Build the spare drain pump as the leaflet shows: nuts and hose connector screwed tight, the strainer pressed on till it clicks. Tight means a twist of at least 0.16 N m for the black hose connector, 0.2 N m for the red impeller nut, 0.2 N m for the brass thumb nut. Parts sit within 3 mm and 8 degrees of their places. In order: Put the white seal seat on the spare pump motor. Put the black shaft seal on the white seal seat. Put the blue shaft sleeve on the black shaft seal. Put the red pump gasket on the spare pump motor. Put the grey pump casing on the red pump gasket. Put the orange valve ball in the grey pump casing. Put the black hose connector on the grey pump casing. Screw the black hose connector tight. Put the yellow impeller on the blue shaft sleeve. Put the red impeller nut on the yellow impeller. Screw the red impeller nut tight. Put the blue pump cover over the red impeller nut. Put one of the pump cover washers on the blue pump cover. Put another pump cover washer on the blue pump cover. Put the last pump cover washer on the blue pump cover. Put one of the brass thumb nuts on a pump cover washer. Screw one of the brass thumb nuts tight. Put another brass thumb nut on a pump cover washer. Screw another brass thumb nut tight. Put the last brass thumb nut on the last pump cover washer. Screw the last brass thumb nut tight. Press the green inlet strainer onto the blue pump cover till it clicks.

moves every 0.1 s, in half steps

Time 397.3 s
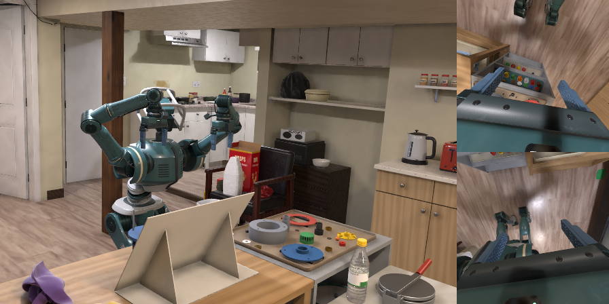C511 R426590732500600499438500421110e357567736 L498595776500600500560500580110e509575842

hold
R500496500 L500496500
R500486500e500486500 L500486500e500486500
R500474500e500472500 L500474500e502472500
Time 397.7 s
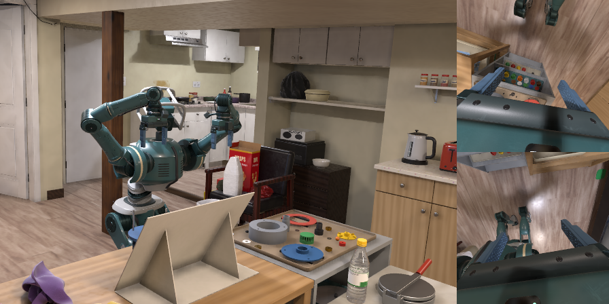C511 R426587732500600499438500421110e357566736 L498593776500600500560500580110e508574842

R500462500e500462500 L500462500e502462500
R500452500e502456500 L500452500e496456499
R500446500e503452503 L500446500e495452497
R500452500e501454502 L500452500e498454500
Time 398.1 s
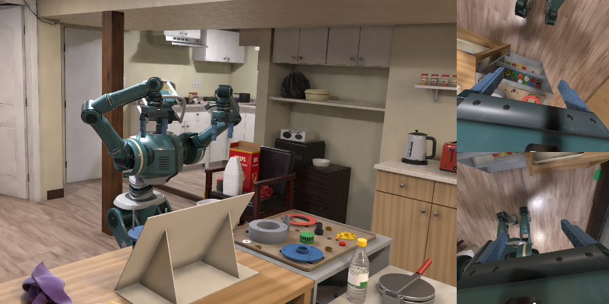C511 R426577732500600499438500421110e358556737 L498583777500600500560500580110e508565842

R500458500e500458500 L500458500e500458500
R500460500e500460500 L500460500e500460500
R500458500e500460500 L500458500e500460500
R500458500e500458500 L500458500e500458500
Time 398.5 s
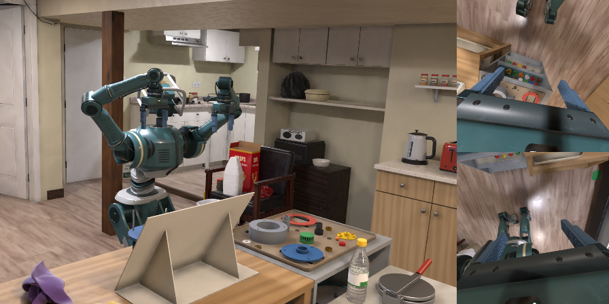C511 R426568732500600499438500421110e358547737 L498574777500600500560500580110e508556842

R500460500e500458500 L500460500e500458500
R500462500e498460500 L500460500e500460500
R500460500e500460500 L500460500e500460500
R500460500e500460500 L500460500e500460500
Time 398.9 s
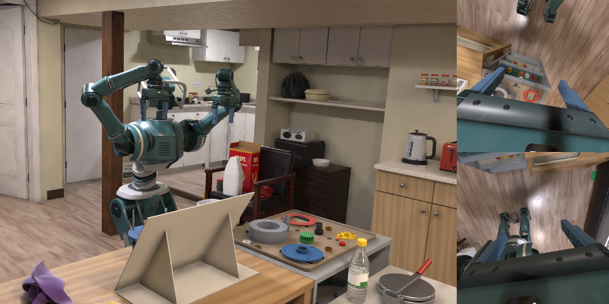C511 R426559732500600499438500421110e358539737 L498565777500600500560500580110e508547842

R500460500e500460500 L500460500e500460500
R500462500e499462498 L500462500e502460500
R500470500e497464495 L500470500e505462503
R500484500e495474497 L500484500e507474504
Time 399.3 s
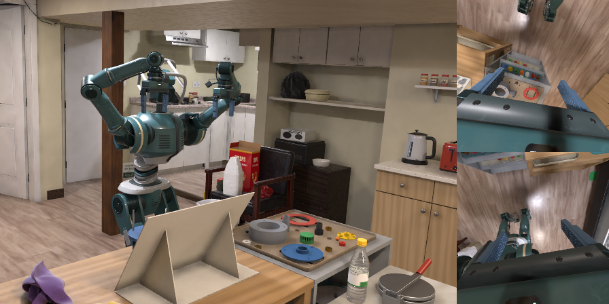C511 R426552732500600499438500421110e358530736 L498558777500600500560500580110e508538842

hold
hold
R500498500
hold
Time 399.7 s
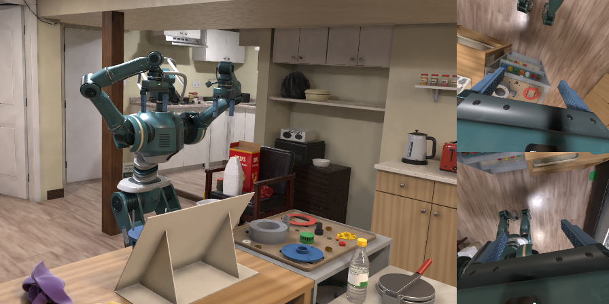C511 R426552732500600500438500421110e357529736 L498558777500600500560500580110e509537842

hold
B501500498
B505499492
B511497482
B517495471
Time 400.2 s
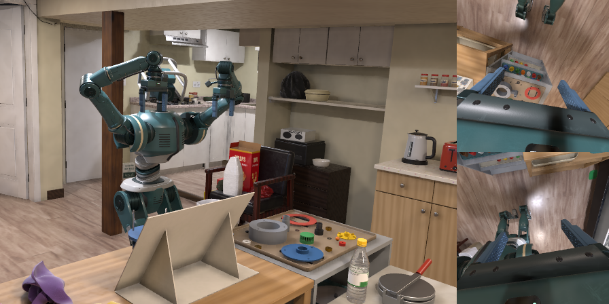C511 R424552730500600499436500423110e356529736 L498557773500600500562500578110e510537838

B522494460
B528493451
B533491443
B536490437
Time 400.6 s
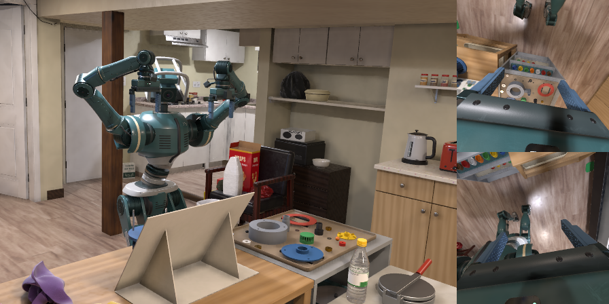C511 R417552719500600499426500432110e350529735 L495558752500600500573500569110e517537814

B539488431
B542487425
B545487422
B546486419
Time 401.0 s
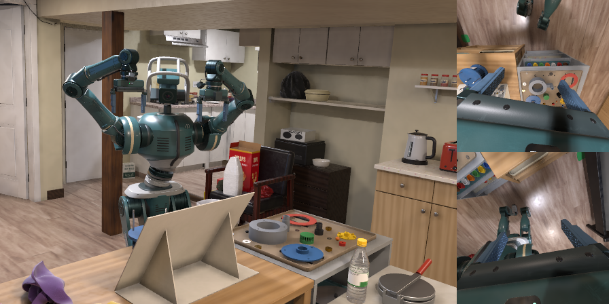C511 R401552705500600499413500450110e340529735 L485558720500600500586500551110e520537776

B546486419
B545486420
B544486422
B542487425
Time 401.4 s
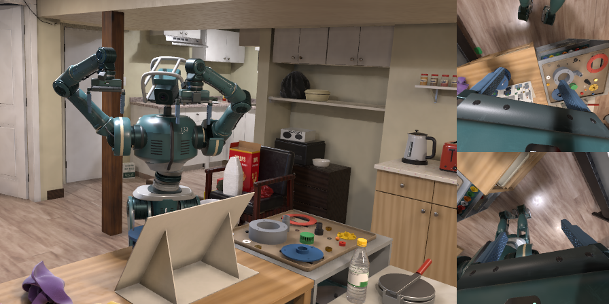C511 R382552694500600499404500472110e329529738 L467558688500600500596500529110e514537735

B540488429
B536490436
B532491444
B528493452
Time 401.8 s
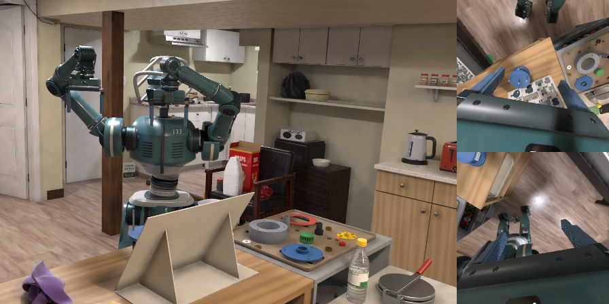C511 R364552688500600499400500491110e321529742 L447558666500600500600500510110e502537703

B523494461
B517496470
B511497480
hold
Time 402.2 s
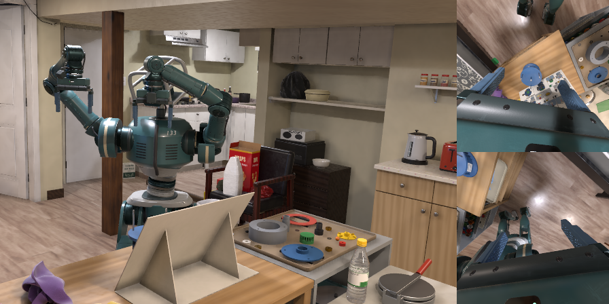C511 R355552687500600499400500501110e318529744 L435558656500600500600500500110e494537688

hold
hold
hold
hold
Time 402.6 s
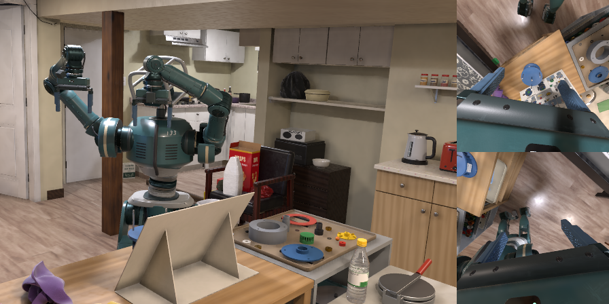C511 R356552687500600499400500501110e318529744 L435558657500600500600500500110e494537688

L513502499e513494507
L527506500500494500500e529486516
L545522503500474500500e550480529
L557540504500454500460e565478539
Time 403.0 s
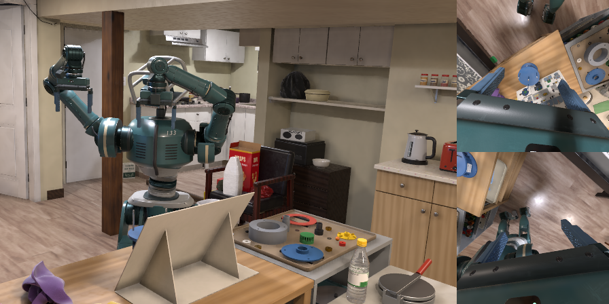C511 R355552687500600499400500501110e318529744 L440560657500600500600500508110e500534691

L571556503500446500460e578492536
L580566503500444500460e584510527
L581572504500444500500e585522523
L582572502500446500500e581526524
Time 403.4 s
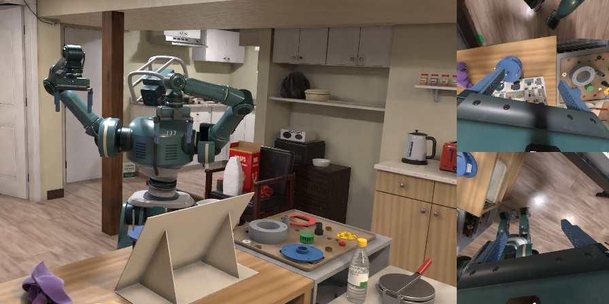C511 R355552687500600499400500501110e318529744 L456574657500600500588500548108e517536698

L581570504502446500460e576530527
L581570504502446500460e569532530
L581570504500446500460
L582570502500446500462
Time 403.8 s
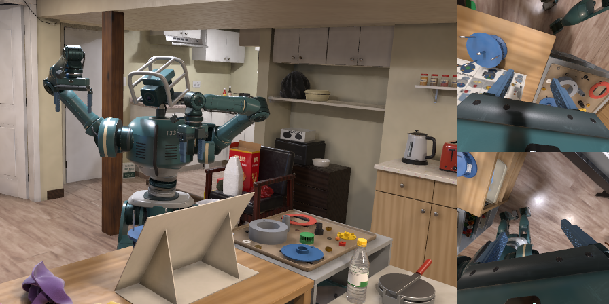C511 R355552687500600499400500501110e318529744 L474589658500600500562500579072e533543704

L582570502500446500500
L582570502500446498500
L581570504500446498500e550538539
L581570504500446500500e546540540
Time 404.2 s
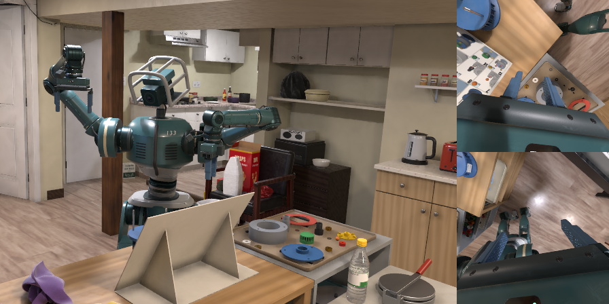C511 R355552687500600499400500501110e318529744 L492604659500600500526500597043e545552711

L581570504500444500500e547554536
L580572501500442500500e545566534
L578574501500438500500e541570535
L576574502500436500500e532562535
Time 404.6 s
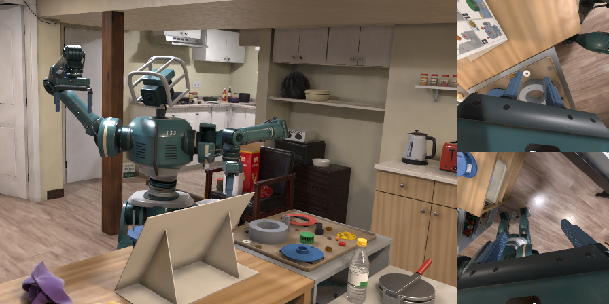C511 R355552687500600499400500501110e318529744 L509620659499600500482499598043e554565719

L569574503499442498500e525550533
L564578501499454498500e519546530
L553582501500474500500e514546520
L543586500500490500500e510534517
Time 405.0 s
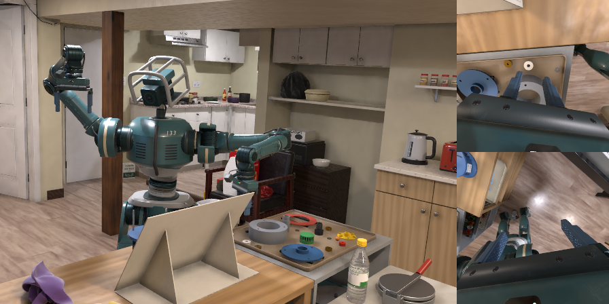C511 R355552687500600499400500501110e318529744 L523637660500600500450500587043e559576725

L525582500e505526505
L508574500e501520496
L500558500e499516489
L498540500e498508491
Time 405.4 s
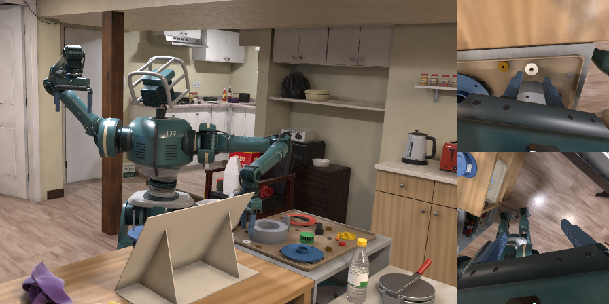C511 R355552687500600499400500501110e318529744 L526653660500600500450500586043e559580725

L498526500
L500516500
L500508500
hold
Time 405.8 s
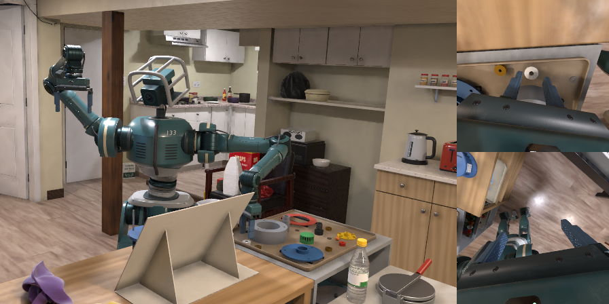C511 R355552687500600499400500501110e318529744 L526657660500600500450500586043e559581724

hold
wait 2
L502502499
L503504497
L503508497
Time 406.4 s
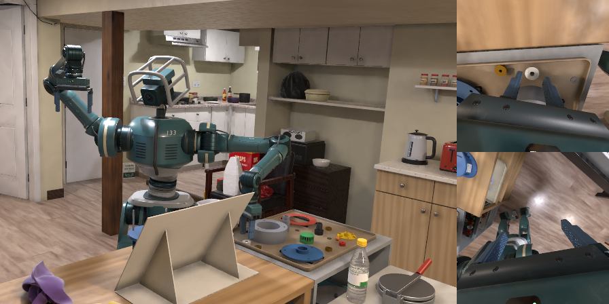C511 R355552687500600499400500501110e318529744 L526658660500600500450500586043e559581724

L500510498
L500510500
L500510500
L500510500
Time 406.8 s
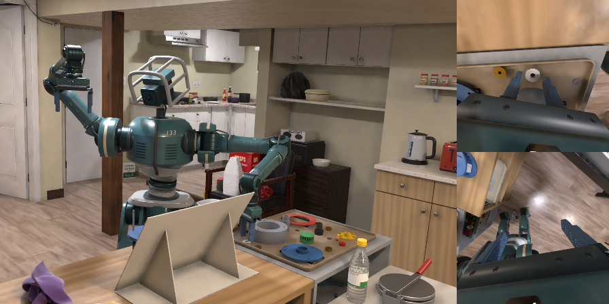C511 R355552687500600499400500501110e318529744 L527660660500600500450500586043e559581723

L500510500
L500510500
L500510500
L500510500
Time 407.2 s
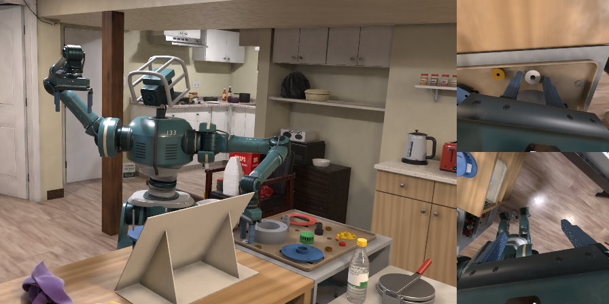C511 R355552687500600499400500501110e318529744 L527662660500600500450500586043e559581722

L500510500
L500510500
L500510498
L500510498e500512498
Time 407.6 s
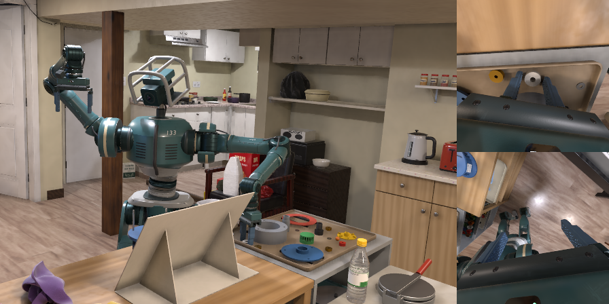C511 R355552687500600499400500501110e318529744 L527664660500600500450500586043e558582722

L500512500e500510500
L500500500e500498500
Le500496500
L500500500
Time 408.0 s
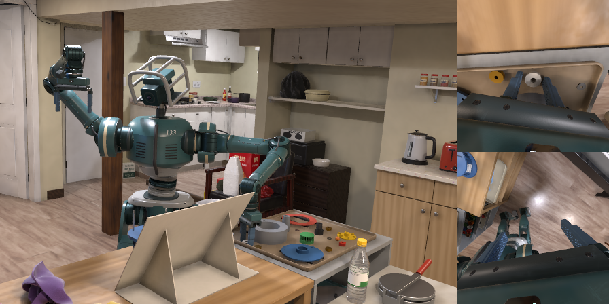C511 R355552687500600499400500501110e317529744 L527665659500600500450500586043e558582722

hold
hold
hold
L500500500500500500483
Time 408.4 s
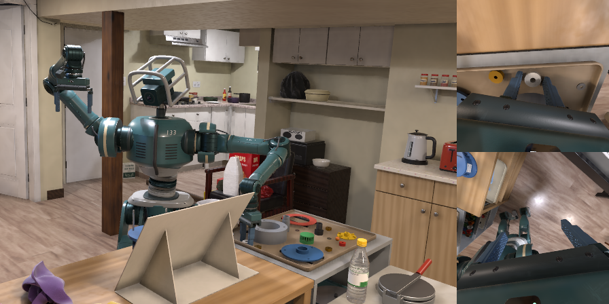C511 R355552687500600499400500501110e317529744 L527665660500600500450500586042e558583722

hold
hold
hold
hold
L500500500500500500493
L500500500500500500504
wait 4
L496476499
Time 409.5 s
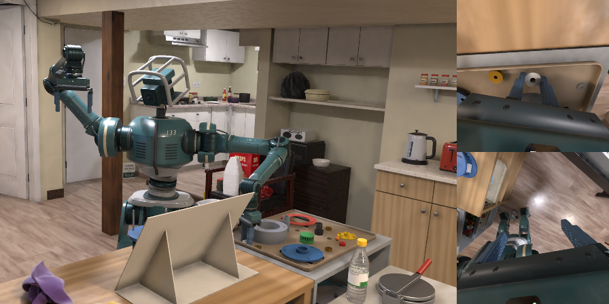C511 R355552687500600499400500501110e318529744 L527665660500600500450500586030e558583722

L491450496
L475430485
L456420477
L440422468e478464455
